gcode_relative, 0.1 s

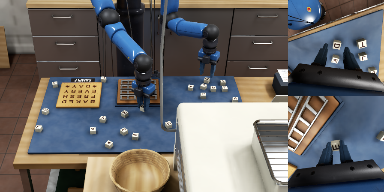R 587 68 56, 0 0 -100, 61 79 0, 23. L 334 388 66, 0 0 -100, 48 88 0, 44. Base. Camera 2104 35 1203, -81 2 -58, 2 100 1

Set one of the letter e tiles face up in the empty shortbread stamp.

T1 G91 G1 X-14.8 Y-2.1 Z8.3 A-0.1 B0.1 C-5.8 S0.0
